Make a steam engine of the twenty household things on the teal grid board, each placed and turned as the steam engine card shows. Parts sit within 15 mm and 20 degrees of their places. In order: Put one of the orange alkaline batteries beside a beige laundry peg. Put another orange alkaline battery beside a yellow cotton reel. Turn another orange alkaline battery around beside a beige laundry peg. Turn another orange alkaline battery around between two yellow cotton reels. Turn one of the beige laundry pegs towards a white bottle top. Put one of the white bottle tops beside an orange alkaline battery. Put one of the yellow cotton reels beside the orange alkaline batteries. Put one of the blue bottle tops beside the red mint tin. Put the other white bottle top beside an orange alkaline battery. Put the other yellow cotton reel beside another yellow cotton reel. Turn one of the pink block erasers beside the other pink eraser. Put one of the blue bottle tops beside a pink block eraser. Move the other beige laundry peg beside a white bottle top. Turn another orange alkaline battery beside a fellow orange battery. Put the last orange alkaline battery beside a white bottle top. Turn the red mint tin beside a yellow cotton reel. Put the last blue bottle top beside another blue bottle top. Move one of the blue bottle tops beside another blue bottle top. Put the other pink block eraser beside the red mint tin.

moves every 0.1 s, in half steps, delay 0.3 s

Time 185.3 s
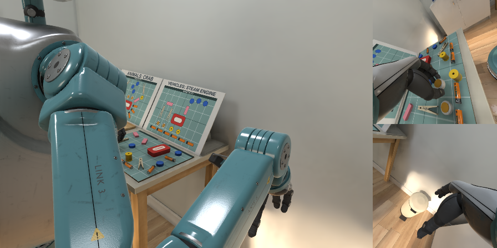C520 R548590354500600500570500571096t515488623i521606624m504606625e488561283 L426613493500600500403500524025t515475625i524435625m506435625e339535489

L500516500i500502499
L500508500t500499500i500501500
L500504500t500501500i500499500m500499500
L500502500i500498500m500498500
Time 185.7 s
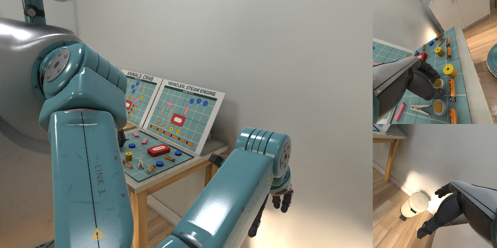C520 R548590354500600500570500571096t515488623i521606624m504606625e488561283 L426620493500600500403500524025t515475625i524434626m506435625e341538490

Lt500502500i500497500m500497500
Lt500503500i500497500m500497500
Lt500506500i500492500m500495500
Lt501506500i500492500
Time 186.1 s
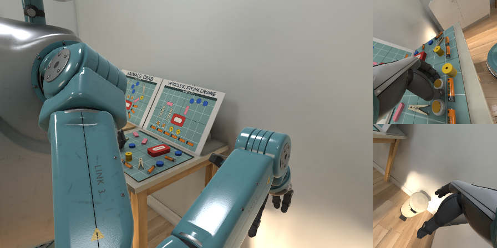C520 R548590354500600500570500571096t515488623i521606624m504606625e488561283 L426621493500600500403500524027t515476624i524434626m506434625e341538490

Li500493500m500497500
L500498500
L500488500m500499500
L501474502t500498500i500501500
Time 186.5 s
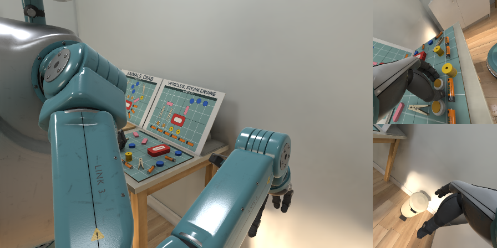C520 R548590354500600500570500571096t515488623i521606624m504606625e488561283 L426621493500600500403500524037t515480624i524428626m506429625e341539490

L500462500t500497500i500502500
L499456496501498502500t500499500i500501500m500498500
L497458477501486502500
L496466457500472500500
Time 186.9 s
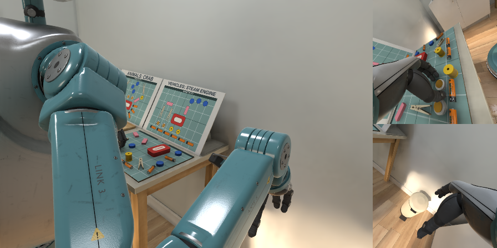C520 R548590354500600500570500571096t515488623i521606624m504606625e488561283 L426618493500600500403500524041t515482624i524424626m506427625e341537490

L493478445500466500500
L494486447499468498500
L498494468499478498500
L500498489
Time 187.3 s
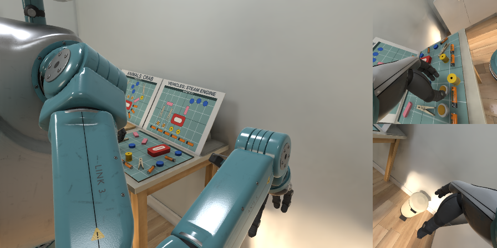C520 R548590354500600500570500571096t515488623i521606624m504606625e488561283 L425610489499600501401499514040t515481624i524426625m506426625e337532488

hold
hold
L500518500
L501536502
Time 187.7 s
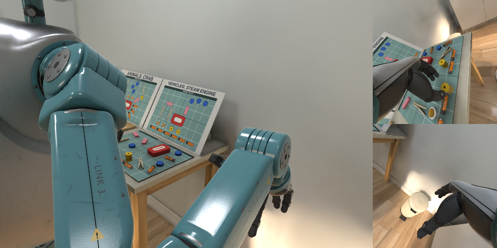C520 R548590354500600500570500571096t515488623i521606624m504606625e488561283 L424608481500600501400500498040t515481624i524426626m506425625e334531487

L500544500
L500542500
L500532500
L500520500t500497500i500503500m500502500
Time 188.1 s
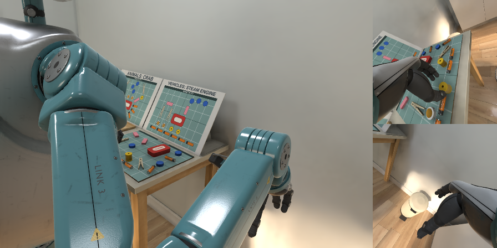C520 R548590354500600500570500571096t515488623i521606624m504606625e488561283 L424610481500600500400500498040t515481624i524426626m506425625e335533487

L500510500t500492500i500505500m500508500
L500504500t500495500i500505500m500510500
Lt500496500i500505500m500505500
Lt500496500i500505500m500503500
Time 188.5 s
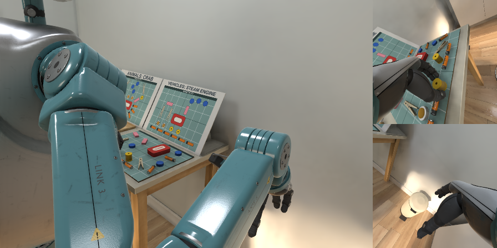C520 R548590354500600500570500571096t515488623i521606624m504606625e488561283 L424618481500600500400500498039t515481624i524426626m506426625e337536487

Li500505500
Lt499500500i500501500
Lt500494498i500504499m500504499
Lt501486496i499507498m500507498
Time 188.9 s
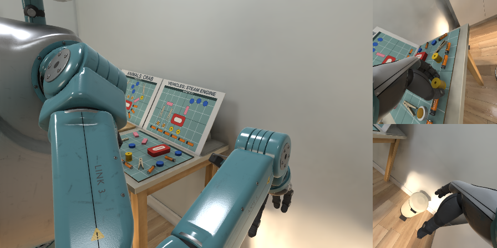C520 R548590354500600500570500571096t515488623i521606624m504606625e488561283 L424619481500600500400500498026t516474624i524433626m506434625e337537487

Lt502483495i499508497m500508497
L500494500t501486496
L500486500i499508498
L500476500
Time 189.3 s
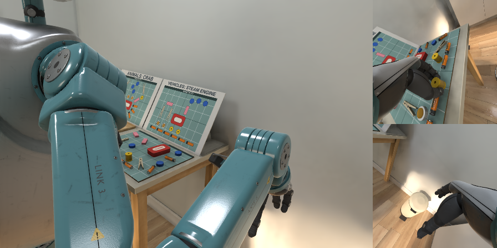C520 R548590354500600500570500571096t515488623i521606624m504606625e488561283 L424619481500600500400500498021t515472624i524435625m506436625e337537487

L500470500
L500466500t501487497i499507498
L504464500t501488497
L524466501t501489497i499506498m499505498
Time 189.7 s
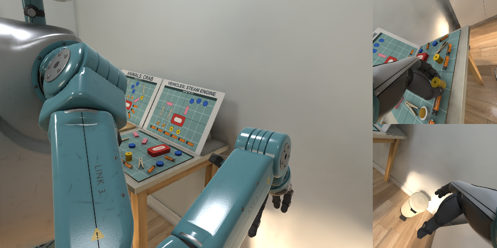C520 R548590354500600500570500571096t515488623i521606624m504606625e488561283 L424616481500600500400500498020t515471624i524436625m507437625e336535487

L548474500t501490498i499505499e531514518
L558496500t501491498i499504499m500504499
L555514504t501492498
L535514501t501493498
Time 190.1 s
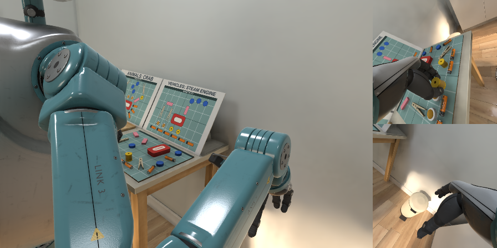C520 R548590354500600500570500571096t515488623i521606624m504606625e488561283 L425610481500600500400500498020t515471624i524436625m507437625e336533487

Li499504499m500503499
L500500500500500500500t501494499
hold
Lt501493499
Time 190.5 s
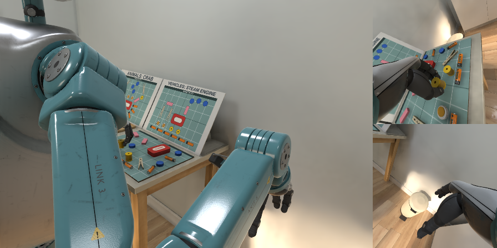C520 R549590354500600500570500571096t515488623i521606624m504606625e488561283 L437609482500600500400500498020t516472624i524435625m506436625e345539491

L500504500
L499516498t501493498
L499528498t500494498i499503499
L500534500t500495499m500502499
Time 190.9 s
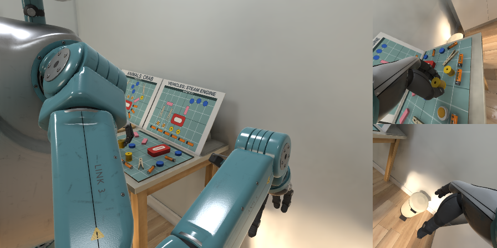C520 R548590354500600500570500571096t515488623i521606624m504606625e488561283 L437609482500600500400500498021t516472624i524435625m506437625e345539491

L500534500
L500526500t501492498i500504499m500504499
L500516500t501493498i500503499m500503499
L500510500t500498500i500501500m500501500
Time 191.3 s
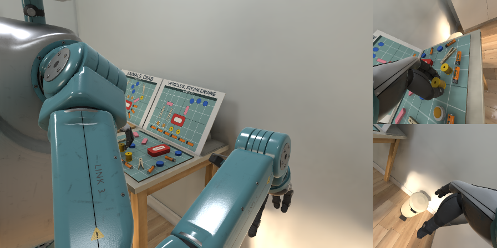C520 R548590354500600500570500571096t515488623i521606624m504606625e488561283 L437615482500600500400500498021t516472624i524435625m506437625e346542491

Lt500501500i499499500m500499500
Lt500502500i499499500m500498500
Lt500502500i500498500m500498500
Lt500503500i500497500m500497500
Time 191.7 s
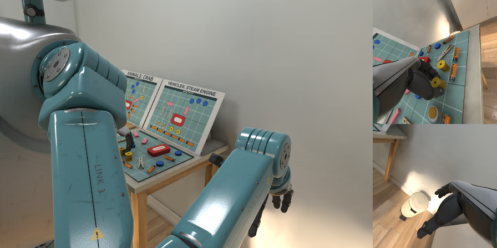C520 R548590354500600500570500571096t515488623i521606624m504606625e488561283 L437619482500600500400500498021t516472624i524435625m506437625e346544491

Lt500504500i500495500m500494500
Li500496500
Lm500496500
L500498500
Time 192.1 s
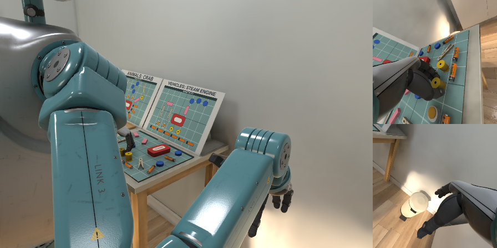C520 R548590354500600500570500571096t515488623i521606624m504606625e488561283 L437619482500600500400500498026t516475624i523433625m506434625e346544491

L500488500i500499500m500499500
L501476502t499500500
L501470502
L501468504
